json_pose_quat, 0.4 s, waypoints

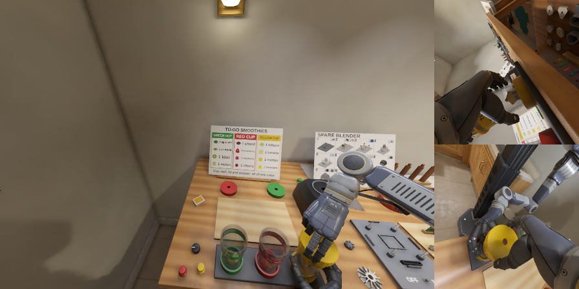R 364 -258 171, -1 0 -100, -71 70 0, 83, tips 15 -1 125, 24 97 125, 6 97 125, -10 43 56, -22 42 51. L 358 -259 67, 98 1 -18, -1 100 0, 75, tips 15 -1 125, 21 -92 125, 4 -91 125, -13 -93 122, -27 -88 109. Base. Camera 123 6 616, 86 8 -50, 9 -100 0
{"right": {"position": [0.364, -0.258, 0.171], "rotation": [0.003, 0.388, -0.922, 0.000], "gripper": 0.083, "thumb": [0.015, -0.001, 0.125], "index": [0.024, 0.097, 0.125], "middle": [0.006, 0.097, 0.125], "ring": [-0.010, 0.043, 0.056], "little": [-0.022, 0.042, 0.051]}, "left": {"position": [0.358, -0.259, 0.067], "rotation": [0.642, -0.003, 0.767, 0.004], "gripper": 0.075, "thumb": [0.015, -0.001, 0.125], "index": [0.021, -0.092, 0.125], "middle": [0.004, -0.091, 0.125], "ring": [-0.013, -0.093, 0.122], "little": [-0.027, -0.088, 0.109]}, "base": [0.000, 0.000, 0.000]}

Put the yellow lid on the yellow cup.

{"right": {"position": [0.364, -0.258, 0.165], "rotation": [0.004, 0.258, -0.966, 0.002], "gripper": 0.069, "thumb": [0.021, 0.064, 0.107], "index": [0.021, 0.061, 0.124], "middle": [0.006, 0.065, 0.120], "little": [-0.021, 0.041, 0.051]}, "left": {"position": [0.358, -0.258, 0.067], "gripper": 0.063, "thumb": [0.015, -0.007, 0.125], "index": [0.021, -0.084, 0.125], "middle": [0.004, -0.083, 0.125], "ring": [-0.013, -0.085, 0.122], "little": [-0.028, -0.090, 0.109]}}
